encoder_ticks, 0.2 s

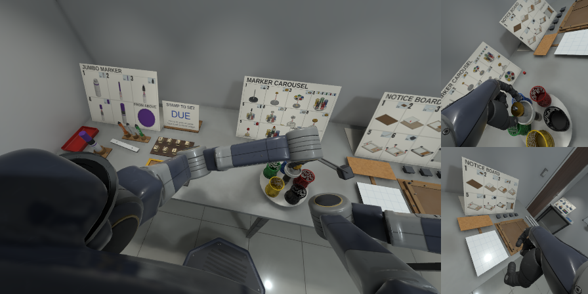R joints -1 50 57 113 -24 -99 -29, 421 -475 252, 14 2 -99, 74 -67 8, 22, tips 17 21 107, 17 72 108, 6 44 74, -10 40 66, -21 39 60. L joints -6 51 -56 91 16 -92 47, 471 -107 189, 0 0 -100, -95 32 0, 14, tips 1 -27 125, 27 -67 125, 6 -45 69, -10 -42 62, -21 -41 56. Torso joints 608. Base. Camera 102 27 681, 55 23 -81, 39 -92 0
2035,2617,2697,3337,1779,923,1718,22,17,21,107,17,72,108,6,44,74,-10,40,66,-21,39,60,1977,2630,1408,3082,2233,996,2588,14,1,-27,125,27,-67,125,6,-45,69,-10,-42,62,-21,-41,56,608,0,0,2048

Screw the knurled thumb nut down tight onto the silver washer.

2035,2617,2697,3337,1779,923,1718,22,16,21,107,16,72,108,6,44,74,-10,40,66,-21,39,60,1977,2630,1408,3082,2233,996,2588,20,15,-23,124,15,-70,125,6,-45,69,-10,-42,62,-21,-41,56,608,0,0,2048
